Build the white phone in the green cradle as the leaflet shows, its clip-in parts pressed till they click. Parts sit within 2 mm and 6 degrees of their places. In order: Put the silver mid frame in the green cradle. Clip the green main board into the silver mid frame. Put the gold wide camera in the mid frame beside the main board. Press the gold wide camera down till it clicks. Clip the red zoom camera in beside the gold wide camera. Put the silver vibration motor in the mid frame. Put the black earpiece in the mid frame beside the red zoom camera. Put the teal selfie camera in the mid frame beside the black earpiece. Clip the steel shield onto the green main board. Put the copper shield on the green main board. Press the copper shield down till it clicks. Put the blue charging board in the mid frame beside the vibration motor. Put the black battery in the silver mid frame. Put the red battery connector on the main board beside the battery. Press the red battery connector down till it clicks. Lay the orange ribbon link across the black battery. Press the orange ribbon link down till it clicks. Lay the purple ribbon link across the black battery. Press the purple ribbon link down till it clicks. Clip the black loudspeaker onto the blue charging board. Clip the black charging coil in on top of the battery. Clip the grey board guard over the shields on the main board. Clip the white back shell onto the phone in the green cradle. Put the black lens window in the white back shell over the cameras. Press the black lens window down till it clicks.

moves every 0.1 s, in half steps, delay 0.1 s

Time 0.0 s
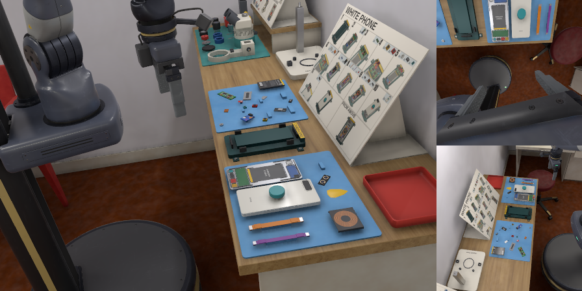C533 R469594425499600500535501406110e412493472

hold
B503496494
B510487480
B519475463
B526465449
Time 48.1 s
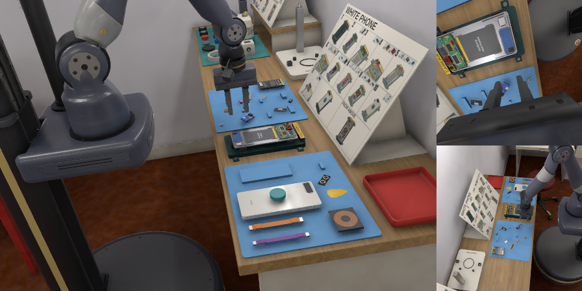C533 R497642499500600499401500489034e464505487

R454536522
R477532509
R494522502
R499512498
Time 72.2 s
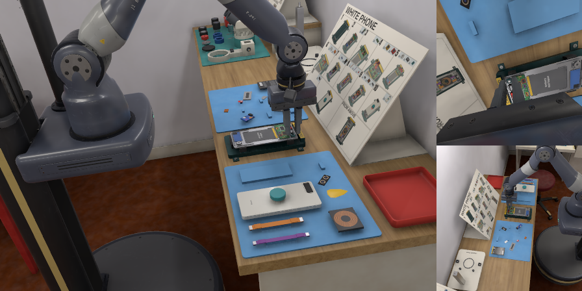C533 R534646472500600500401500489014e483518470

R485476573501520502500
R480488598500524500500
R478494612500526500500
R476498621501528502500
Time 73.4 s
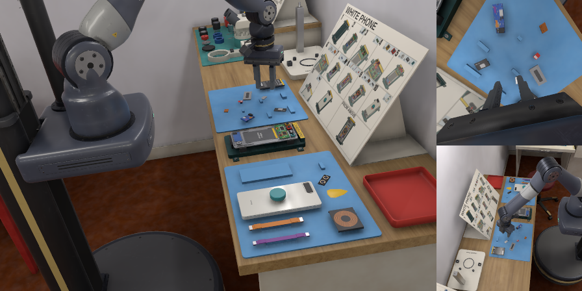C533 R522643537500600499410500544035e474522506

R497530517503518501500
R499520503502510499500
R498510497
hold
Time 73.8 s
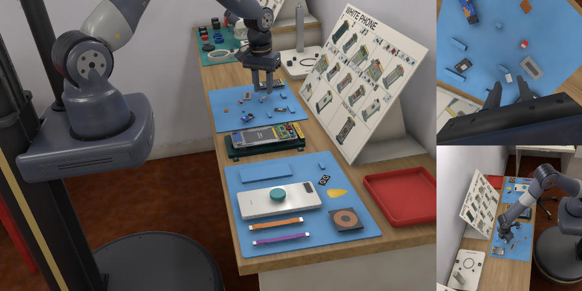C533 R522650542500600500417500556035e476527510

R499498498
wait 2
R501510497500500500484
R501520497
R499520496
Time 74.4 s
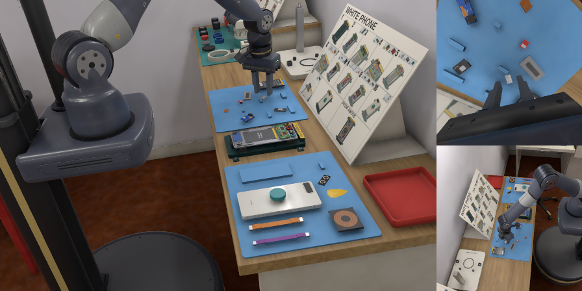C533 R521651542500600500417500556035e476528511

R498514497
hold
hold
R499498498500500500489
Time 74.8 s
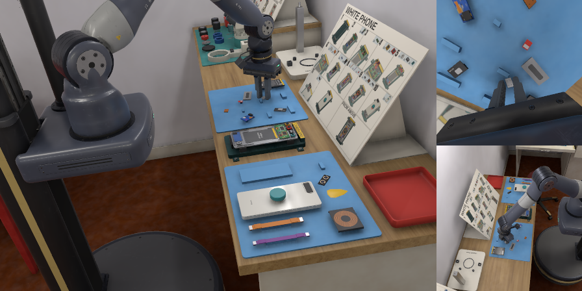C533 R522655542500600500417500556019e478530511

hold
hold
hold
hold
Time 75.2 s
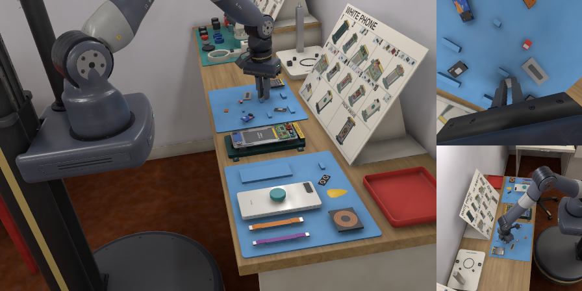C533 R522655542500600500417500556012e478530511

hold
R499490498
R501484497
R510480493
R519484489
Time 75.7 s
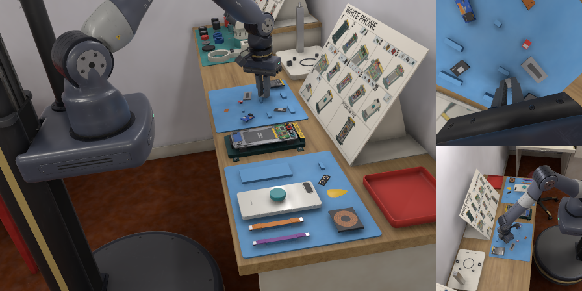C533 R522653542500600500417500556012e477529511

R516500491
R507516495
R501514497
R499506498
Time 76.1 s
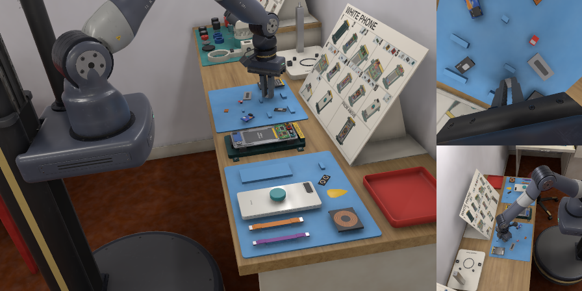C533 R525654541500600500417500556012e479530510

hold
hold
hold
R499502498
R499504498
